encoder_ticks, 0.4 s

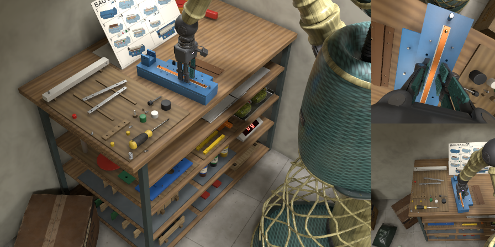R joints 149 6 -15 125 8 -24 11, 573 -366 75, 0 1 -100, 57 82 0, 24. Torso joints 578. Base. Camera 601 1130 1276, -1 -71 -70, -100 1 0
3746,2113,1872,3474,2143,1773,2172,24,578,0,0,2048

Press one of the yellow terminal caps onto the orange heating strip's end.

3764,2093,1884,3464,2141,1746,2175,36,577,0,0,2048
